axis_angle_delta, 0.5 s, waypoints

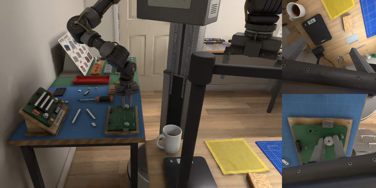R 305 -104 45, 0 0 -100, -81 59 0, 23. L 398 412 363, 0 0 -100, 0 100 0, 110. Camera 998 479 590, -72 -51 -47, -59 81 2

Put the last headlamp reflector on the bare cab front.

right position: 0.0 0.0 -1.1; gripper: 0.0
left position: 0.0 0.0 0.0
